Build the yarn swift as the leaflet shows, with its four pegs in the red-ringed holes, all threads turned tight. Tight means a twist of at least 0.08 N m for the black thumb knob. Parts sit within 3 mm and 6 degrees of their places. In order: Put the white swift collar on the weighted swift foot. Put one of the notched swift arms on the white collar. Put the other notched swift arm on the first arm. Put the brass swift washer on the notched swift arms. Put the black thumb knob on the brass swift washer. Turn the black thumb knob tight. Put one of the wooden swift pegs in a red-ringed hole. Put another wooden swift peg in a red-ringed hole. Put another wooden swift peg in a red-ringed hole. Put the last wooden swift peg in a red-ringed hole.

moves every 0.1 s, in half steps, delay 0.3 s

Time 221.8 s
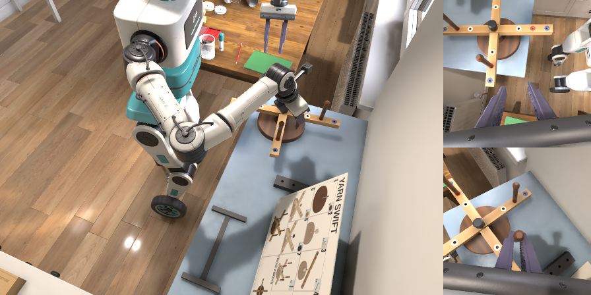C555 R569706423541588523549500413013e482660362 L555705509496593464401500511048e528669597

R451500559501464502500
R448500558500464500500
R442500559500464500500
R437502559501464502500
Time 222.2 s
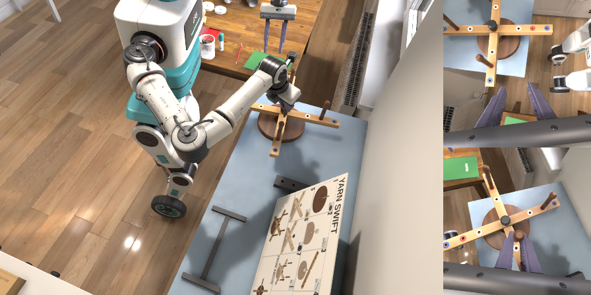C555 R559705437533588533571499430013e484661363 L555705509496593464401500511048e528669597

R432506562501462502500
R429510561500464500500
R434520552500470500500
R446532539501474502500
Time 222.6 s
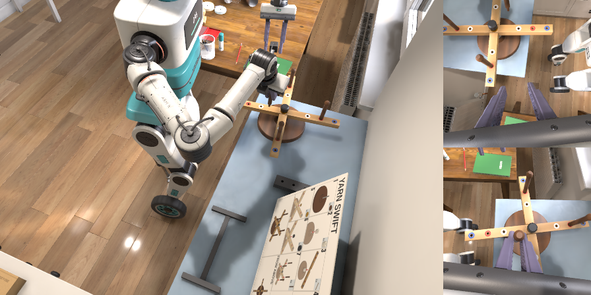C555 R546706450523589540588499452013e485662364 L555705509496593464401500511048e528669597

R468538522501484502500e498516501
R488534508e494510496
R496520502500498500500
hold
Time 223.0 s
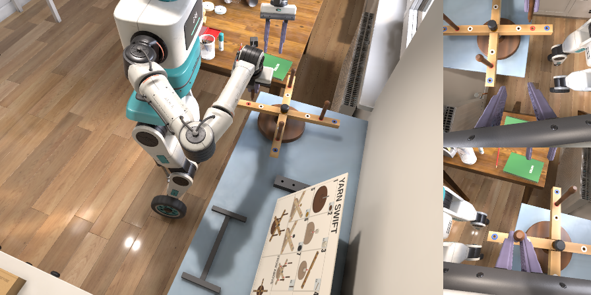C555 R532710461512589545597499475013e488665366 L555705509496593464401500511048e528669597

R502500499
hold
hold
R501502497
